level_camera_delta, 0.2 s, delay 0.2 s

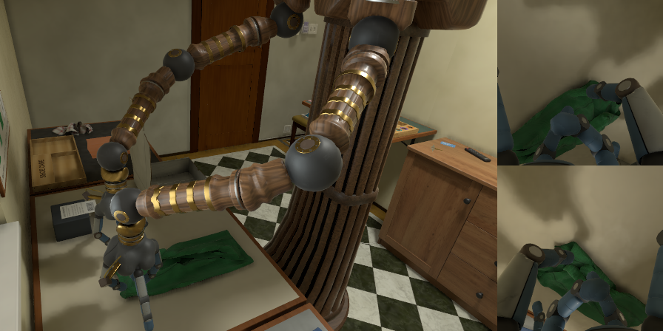R -324 728 804, 7 99 -12, 86 0 51, 37, tips 0 -27 177, 146 0 157, 0 30 179, 26 0 113. L -246 730 649, -8 99 12, -86 0 -51, 37, tips 0 27 177, 146 0 157, 0 -29 178, 26 0 113. Base. Camera 1568, 4 47 88, 100 -9 0

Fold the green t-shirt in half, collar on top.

R502523490501500500501t500500500i499500501m500500500r500500499 L493521508499500499500t500500500i500500500m500500500r500500499 B500500500
